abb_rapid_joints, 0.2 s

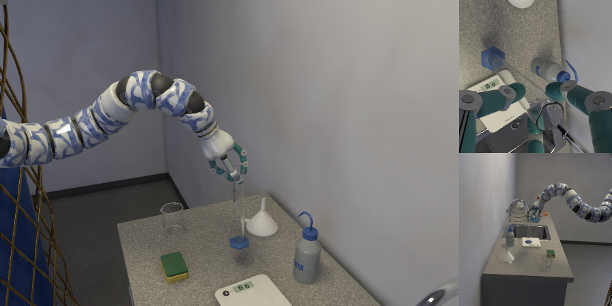R joints -27 9 -28 30 -54 -35 3, 670 225 314, 42 30 -86, 90 -2 43, 27, tips 0 -21 145, 18 11 146, -20 12 146. Torso joints 864. Camera 976 -593 758, -34 85 -40, 93 38 1
MoveAbsJ [-27.1,9.3,-28.0,29.5,-54.0,-34.8,2.7], vmax, fine, tool0;
g_MoveTo 27.4;
Set_thumb [0.0,-20.7,145.5];
Set_index [18.0,10.7,146.3];
Set_middle [-20.4,11.6,145.9];
Set_torso [863.9];

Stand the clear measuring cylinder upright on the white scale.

MoveAbsJ [-21.2,9.5,-26.8,29.4,-52.0,-35.5,3.5], vmax, fine, tool0;
g_MoveTo 12.7;
Set_thumb [-1.0,-15.7,143.5];
Set_index [8.4,8.1,142.6];
Set_middle [-8.0,5.9,141.0];
